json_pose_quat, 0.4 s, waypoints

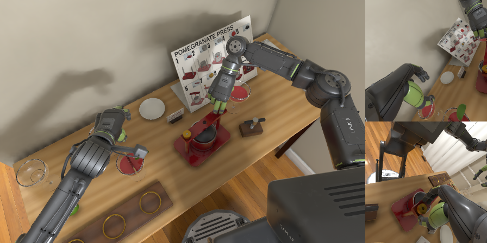R 508 -93 199, 2 3 -100, -72 70 1, 39, tips 15 20 124, 24 74 125, 7 74 125, -10 40 66, -22 39 60. L 471 261 307, 30 -10 -95, -89 32 -31, 44, tips 15 -18 124, 24 -77 125, 7 -76 125, -10 -41 66, -21 -40 59. Base. Camera 96 190 915, 48 -15 -87, -33 -94 -2
{"right": {"position": [0.508, -0.093, 0.199], "rotation": [0.016, -0.390, 0.921, 0.012], "gripper": 0.039, "thumb": [0.015, 0.020, 0.124], "index": [0.024, 0.074, 0.125], "middle": [0.007, 0.074, 0.125], "ring": [-0.010, 0.040, 0.066], "little": [-0.022, 0.039, 0.060]}, "left": {"position": [0.471, 0.261, 0.307], "rotation": [0.093, -0.570, 0.806, -0.129], "gripper": 0.044, "thumb": [0.015, -0.018, 0.124], "index": [0.024, -0.077, 0.125], "middle": [0.007, -0.076, 0.125], "ring": [-0.010, -0.041, 0.066], "little": [-0.021, -0.040, 0.059]}, "base": [0.000, 0.000, 0.000]}

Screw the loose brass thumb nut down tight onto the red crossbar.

{"right": {"position": [0.506, -0.093, 0.194], "rotation": [0.012, -0.622, 0.783, 0.008], "thumb": [0.015, 0.019, 0.124], "middle": [0.007, 0.075, 0.125], "little": [-0.021, 0.039, 0.059]}, "left": {"position": [0.471, 0.262, 0.307], "middle": [0.007, -0.077, 0.125], "ring": [-0.010, -0.040, 0.066], "little": [-0.021, -0.040, 0.060]}, "base": [0.000, -0.001, 0.000]}
